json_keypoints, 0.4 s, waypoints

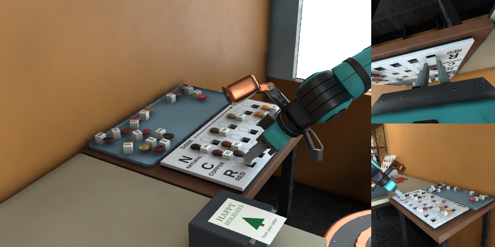R 467 102 45, 61 -20 -77, 33 94 2, 21. Base. Camera 408 996 589, 21 -86 -46, -98 -22 -3
{"arm": {"points": [394.4, 126.6, 136.9, 460.5, 83.1, 44.4, 474.2, 121.6, 45.1]}, "base": [0.0, 0.0, 0.000]}

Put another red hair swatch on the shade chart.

{"arm": {"points": [398.5, 124.6, 127.4, 463.6, 86.6, 32.7, 474.0, 115.9, 33.2]}}
